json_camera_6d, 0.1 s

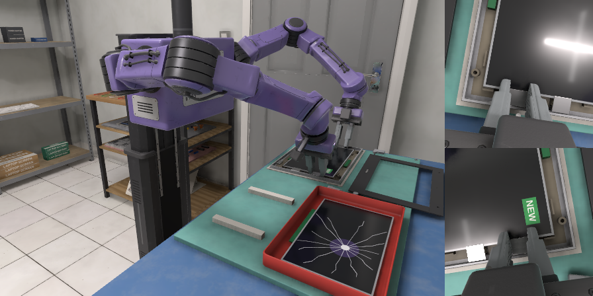R 270 60 885, 25 73 64, 83 18 -53, 23. L 418 -17 1093, -22 97 -2, -84 -18 52, 23. Base. Camera 400, -1 -94 -35
{"right": {"position": [0.270, 0.060, 0.885], "rotation": [0.498, -0.664, 0.557, 0.831, 0.181, -0.527], "gripper": 0.023}, "left": {"position": [0.418, -0.017, 1.093], "rotation": [-0.502, -0.129, -0.855, -0.835, -0.184, 0.518], "gripper": 0.023}, "base": [0.000, 0.000, 0.000]}

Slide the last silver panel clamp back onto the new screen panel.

{"right": {"position": [0.272, 0.073, 0.889], "rotation": [0.500, -0.662, 0.559, 0.831, 0.184, -0.525], "gripper": 0.000}, "left": {"position": [0.421, -0.005, 1.097], "rotation": [-0.501, -0.128, -0.856, -0.835, -0.187, 0.517], "gripper": 0.000}, "base": [0.000, 0.000, 0.000]}
